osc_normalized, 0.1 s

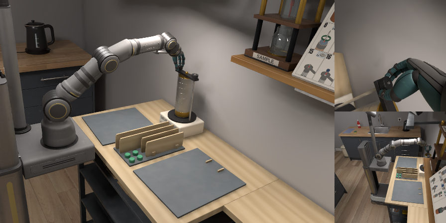R 696 56 1167, 26 2 -96, 85 48 24, 29, tips 12 17 104, 20 57 105, 6 59 105. Base. Camera -255 -1155 1663, 54 72 -44, 82 -56 8

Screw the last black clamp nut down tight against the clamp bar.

[-0.004, 0.001, 0.001, 0.081, 0.016, -0.281, 0.74, 0.002, 0.014, -0.001, -0.002, -0.011, 0.000, 0.000, -0.014, -0.001, 0.000, 0.000, 0.000]
